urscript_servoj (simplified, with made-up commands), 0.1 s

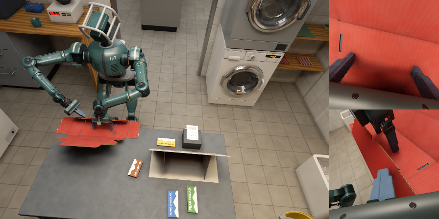R joints 101 61 -127 117 -32 13 -72, 438 -114 54, 29 80 -52, 94 -35 -1, 0. L joints 88 17 -98 85 -99 78 -110, 508 30 16, 15 0 -99, -1 -100 0, 110. Torso joints 286. Base. Camera 1287 453 1194, -64 0 -76, -6 100 4
right: servoj([1.7562, 1.0587, -2.2145, 2.0372, -0.5613, 0.2253, -1.2556])
right: rq_move(255)
left: servoj([1.5361, 0.2923, -1.7160, 1.4864, -1.7316, 1.3595, -1.9246])
left: rq_move(1)
set_torso([0.286])
set_base([0.000, 0.000, 0.0000])

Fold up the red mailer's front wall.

right: servoj([1.6763, 1.1206, -2.1375, 2.0722, -0.5492, 0.2152, -1.3147])
right: rq_move(254)
left: servoj([1.5188, 0.2892, -1.7266, 1.4792, -1.7367, 1.3461, -1.9314])
left: rq_move(0)
set_base([0.000, 0.000, 0.0003])
